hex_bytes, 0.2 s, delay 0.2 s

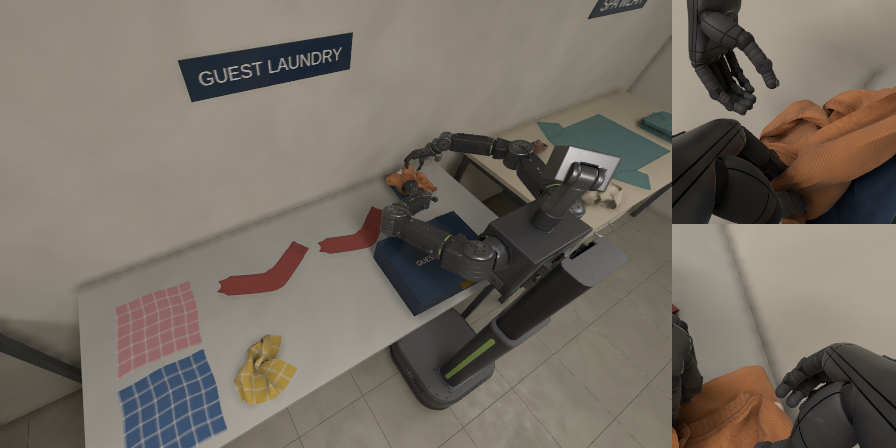R 424 961 1168, -2 100 0, -95 -2 32, 39, tips 13 14 105, 17 66 105, 3 66 105, -11 66 102, -24 68 92. L 413 1042 1093, -4 88 47, 14 47 -87, 0, tips 14 -32 104, 19 -46 107, 2 -44 107, -10 -39 103, -23 -40 92. Base. Camera 1116, 4 77 64, 100 -5 0

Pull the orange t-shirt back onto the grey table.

80284B8128118017F582B8008008008008008008008008008008008008008008007FB8017FF800800800FFF800800800800800800800800800800800800800800800800800800
